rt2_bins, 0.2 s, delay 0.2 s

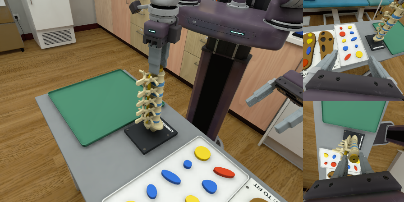R 471 -47 278, 0 0 -100, -100 -9 0, 36. L 401 243 216, 60 -46 -65, -64 -77 -5, 94. Base. Camera 876 191 532, -66 -41 -63, -57 82 6

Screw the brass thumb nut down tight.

0 128 128 128 128 128 214 158 128 128 128 128 128 128 0 128 128 128
